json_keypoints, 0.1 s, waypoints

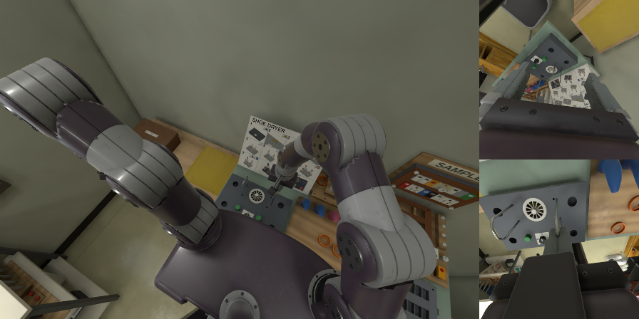R 358 34 243, 1 -1 -100, 5 -100 1, 5. L 145 436 352, 25 -37 -90, 82 57 -1, 94. Base. Camera 3 34 969, 47 24 -85, 45 -89 0
{"right": {"points": [356.8, 35.2, 362.9, 357.1, 46.7, 242.7, 358.4, 21.7, 243.0]}, "left": {"points": [114.6, 480.6, 459.9, 191.3, 469.1, 352.0, 97.8, 403.8, 352.8]}, "base": [0.0, 0.0, 0.000]}

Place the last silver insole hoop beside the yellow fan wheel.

{"right": {"points": [350.7, 45.4, 337.2, 352.0, 55.6, 217.2, 352.0, 35.5, 217.2]}, "left": {"points": [115.0, 479.7, 460.3, 191.4, 468.4, 352.2, 98.0, 403.1, 353.1]}, "base": [0.4, 0.8, 0.000]}
